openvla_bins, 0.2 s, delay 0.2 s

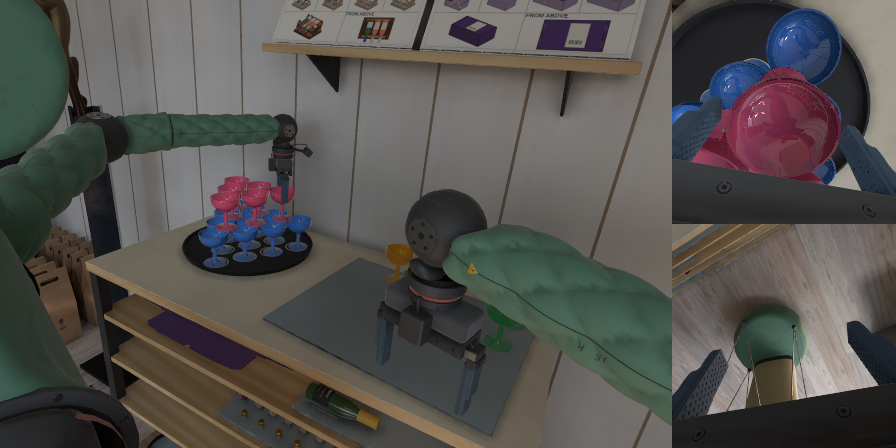R 109 199 541, -6 93 36, 72 29 -63, 110. L -174 -100 1357, -6 93 37, 23 37 -90, 108. Base. Camera 611, 6 -93 -37

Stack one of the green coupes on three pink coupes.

128 128 128 128 128 128 255 131 111 119 127 127 127 251 128 128 128
